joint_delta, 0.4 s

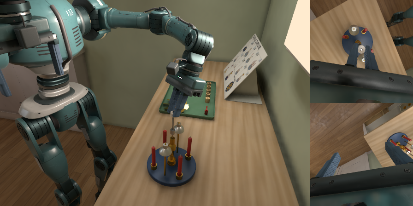R joints 128 56 -100 116 -61 100 -120, 361 -229 404, 0 0 -100, 0 100 0, 110. L joints 90 15 -91 56 111 -83 108, 564 40 241, -14 -33 -93, -93 37 1, 16. Torso joints 499. Base. Camera 815 -423 598, -48 70 -53, 83 56 -1

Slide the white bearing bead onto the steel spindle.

L467498476496493541483484 B500500500
